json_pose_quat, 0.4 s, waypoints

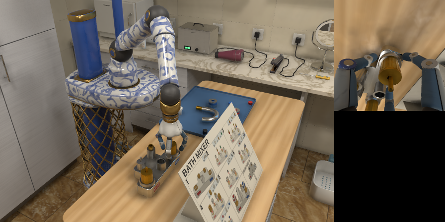R 486 -271 55, 0 1 -100, 99 -15 0, 64, tips 0 -39 146, 36 21 147, -35 20 146. Base. Camera 959 -1096 810, -44 74 -52, 86 50 -2
{"arm": {"position": [0.486, -0.271, 0.055], "rotation": [0.002, -0.759, -0.651, -0.004], "gripper": 0.064, "thumb": [0.000, -0.039, 0.146], "index": [0.036, 0.021, 0.147], "middle": [-0.035, 0.020, 0.146]}, "base": [0.000, 0.000, 0.000]}

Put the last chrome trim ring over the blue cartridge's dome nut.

{"arm": {"position": [0.486, -0.271, 0.072], "gripper": 0.067, "thumb": [0.000, -0.040, 0.147], "index": [0.035, 0.020, 0.147], "middle": [-0.038, 0.022, 0.147]}}
